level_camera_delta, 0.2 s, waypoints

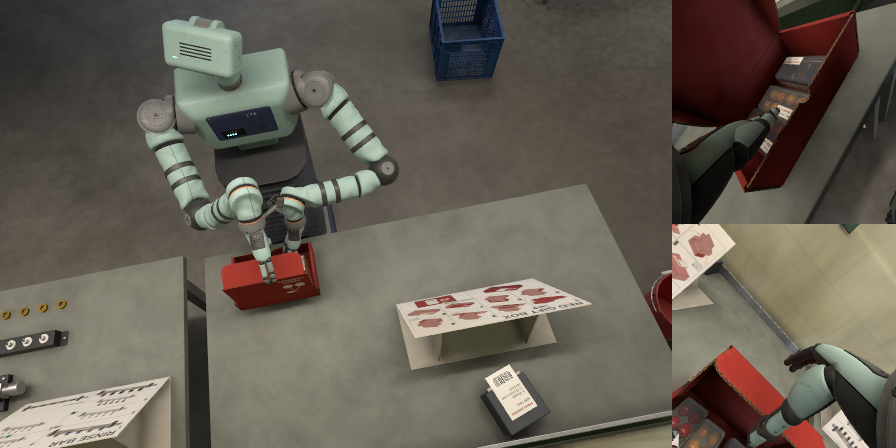R -266 1031 394, 1 100 -7, 17 -7 -98, 81, tips 13 -10 103, 18 89 104, 3 89 105. L -239 1255 539, 2 97 22, 8 -22 97, 26, tips 46 -88 62, 23 -121 81, 1 -131 82. Base. Camera 2096, -8 90 43, 100 9 0

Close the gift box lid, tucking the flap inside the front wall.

R500500500500500500499t500500501i500501500m500500500 L498502501502501500497t501500500i500500500m505506507 B500500500
